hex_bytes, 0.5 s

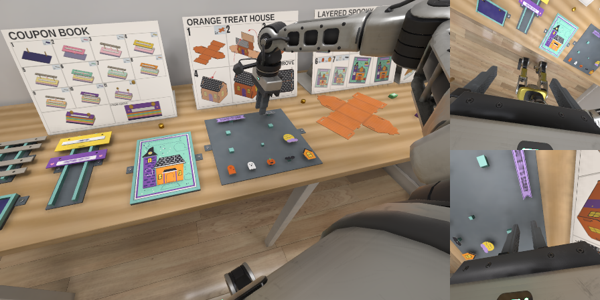R 121 355 508, 0 100 0, -24 0 97, 24. L -305 -47 127, 0 100 0, 89 0 46, 110. Base. Head -27 48. Camera 407, 0 75 67, 100 0 0

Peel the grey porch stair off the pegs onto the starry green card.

5F98C1844800800800C82800800800800800800000800800800800800
